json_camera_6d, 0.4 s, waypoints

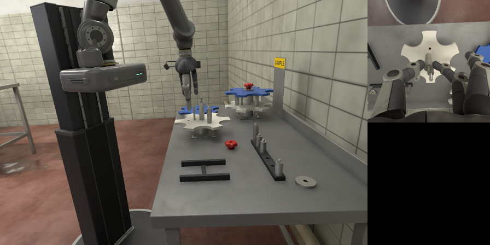R 21 -129 1063, 8 95 31, 12 -32 94, 16, tips 0 -21 175, 30 95 176, 0 18 177, -30 95 176. Base. Camera 401, -7 -95 -30
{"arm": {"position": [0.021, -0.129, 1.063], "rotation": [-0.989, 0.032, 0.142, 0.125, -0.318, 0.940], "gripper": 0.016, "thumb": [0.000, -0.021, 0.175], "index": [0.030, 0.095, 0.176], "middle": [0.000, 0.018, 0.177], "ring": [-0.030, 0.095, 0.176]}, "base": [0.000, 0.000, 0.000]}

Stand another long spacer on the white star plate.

{"arm": {"position": [0.018, -0.091, 1.085], "rotation": [-0.989, 0.029, 0.144, 0.127, -0.324, 0.937], "gripper": 0.002, "thumb": [0.000, -0.011, 0.171], "index": [0.030, 0.095, 0.176], "middle": [0.000, 0.003, 0.171], "ring": [-0.030, 0.094, 0.177]}, "base": [0.000, 0.000, 0.000]}
